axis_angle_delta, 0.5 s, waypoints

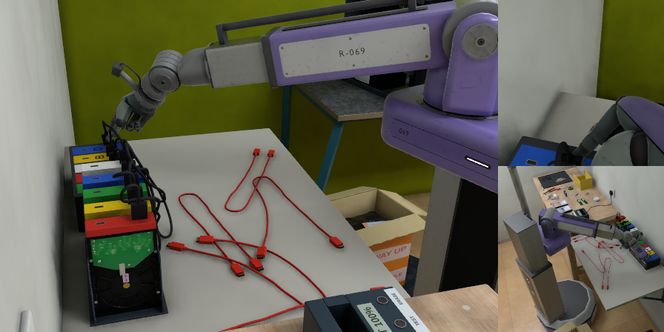R 483 -575 108, 57 -12 -81, -38 -92 -13, 0, tips 16 40 122, 17 57 121, 7 32 70, -8 28 65, -17 31 56. Base. Camera 912 567 604, -52 -74 -43, -82 57 2

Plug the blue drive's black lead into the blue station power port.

position: 0.0 0.0 -0.4; thumb: 0.6 2.7 -1.4; index: 0.5 -2.6 -1.2; middle: 0.0 0.0 0.1; ring: 0.0 0.0 -0.2; little: 0.0 0.0 0.1
base: 0.0 0.0 0.0
